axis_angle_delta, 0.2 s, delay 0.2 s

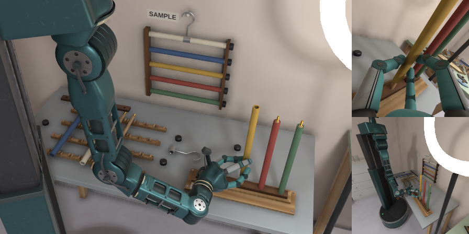R 512 8 848, 97 23 1, 23 -97 -1, 25, tips 0 -20 155, 18 10 154, -18 10 154. Base. Camera 43 -745 1759, 23 73 -64, 96 -28 2

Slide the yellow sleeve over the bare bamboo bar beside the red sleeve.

position: 0.0 0.0 -3.7; rotation: -0.21 0.98 0.00 0.6; gripper: 1.0; thumb: 0.0 1.6 -0.7; index: -0.8 -0.5 -0.3; middle: 0.9 -0.5 -0.4
base: 0.0 0.0 0.0
